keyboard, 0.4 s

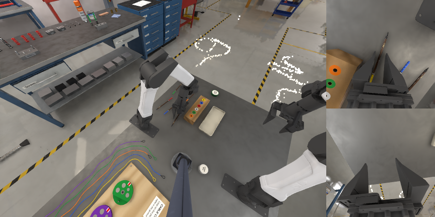R 560 517 220, -5 100 0, -80 -4 60, 75. L 82 614 324, -13 92 -38, -92 3 39, 27. Camera 632, 0 84 54, 100 0 0

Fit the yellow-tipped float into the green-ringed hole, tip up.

L> a1 f4 x7
